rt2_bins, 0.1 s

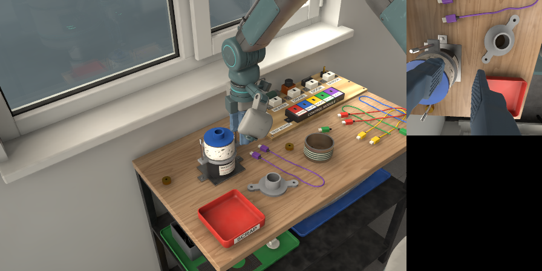R 627 -46 158, -1 0 -100, -97 26 1, 43. Camera 25 460 783, 67 -42 -61, -58 -81 -8

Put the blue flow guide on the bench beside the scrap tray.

0 143 134 132 130 128 140 134
